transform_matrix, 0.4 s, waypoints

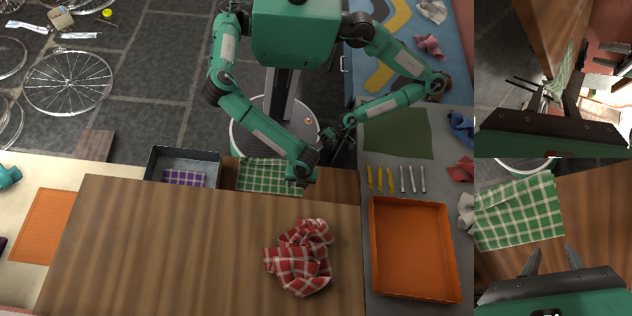R 631 85 98, 0 1 -100, 1 100 1, 50. L 441 147 23, 65 -66 -37, 26 -27 93, 38. Base. Camera 1162 -67 1277, -46 -7 -88, -13 99 -1
right matrix: -1.000 0.014 0.004 0.631 0.014 1.000 0.007 0.085 -0.004 0.007 -1.000 0.098; gripper: 0.050
left matrix: 0.715 0.262 0.648 0.441 0.699 -0.266 -0.664 0.147 -0.001 0.928 -0.373 0.023; gripper: 0.038
base: 0.000 0.000 0.000

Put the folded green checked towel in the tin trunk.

right matrix: -1.000 0.014 0.004 0.631 0.014 1.000 0.007 0.093 -0.004 0.007 -1.000 0.014
left matrix: 0.715 0.262 0.648 0.440 0.699 -0.266 -0.664 0.147 -0.001 0.928 -0.373 0.023
